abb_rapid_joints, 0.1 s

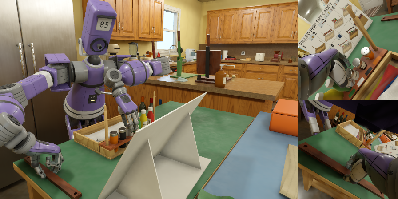R joints 108 47 -74 49 115 -97 -105, 552 -329 15, 0 0 -100, -31 95 0, 18, tips 14 29 124, 23 62 125, 6 63 125, -11 43 56. L joints 132 18 -99 109 61 -94 91, 512 2 91, -4 18 -98, -100 -6 3, 44, tips 15 -17 124, 24 -76 126, 7 -76 126, -10 -40 66. Torso joints 323. Base. Camera 1218 -372 424, -80 54 -26, 56 83 1
T_ROB_R: MoveAbsJ [108.2,46.9,-74.4,49.2,114.9,-97.3,-105.3], vmax, fine, tool0;
T_ROB_R: g_MoveTo 18.2;
T_ROB_R: Set_thumb [13.8,29.4,124.4];
T_ROB_R: Set_index [22.8,62.5,124.9];
T_ROB_R: Set_middle [6.2,62.8,125.4];
T_ROB_R: Set_ring [-10.7,43.0,55.9];
T_ROB_L: MoveAbsJ [132.1,17.9,-98.7,109.1,61.2,-93.5,91.2], vmax, fine, tool0;
T_ROB_L: g_MoveTo 44.1;
T_ROB_L: Set_thumb [15.2,-16.9,124.4];
T_ROB_L: Set_index [23.7,-76.0,125.5];
T_ROB_L: Set_middle [6.5,-76.0,125.7];
T_ROB_L: Set_ring [-9.8,-40.4,65.9];
Set_torso [323.5];
Set_base [0.0,0.0,0.0];

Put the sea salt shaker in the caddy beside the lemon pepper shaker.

T_ROB_R: MoveAbsJ [108.2,46.9,-74.4,49.3,114.9,-97.3,-105.3], vmax, fine, tool0;
T_ROB_R: g_MoveTo 3.8;
T_ROB_R: Set_thumb [16.5,54.5,115.4];
T_ROB_R: Set_index [21.6,49.9,121.2];
T_ROB_R: Set_middle [5.5,50.5,119.5];
T_ROB_R: Set_ring [-10.7,43.1,55.9];
T_ROB_L: MoveAbsJ [132.8,17.8,-97.9,108.9,62.2,-94.1,90.7], vmax, fine, tool0;
T_ROB_L: Set_thumb [15.2,-17.0,124.5];
T_ROB_L: Set_index [24.4,-76.6,125.5];
T_ROB_L: Set_middle [6.5,-75.7,125.7];
T_ROB_L: Set_ring [-9.8,-40.4,66.1];
Set_base [-0.1,-0.1,0.0];
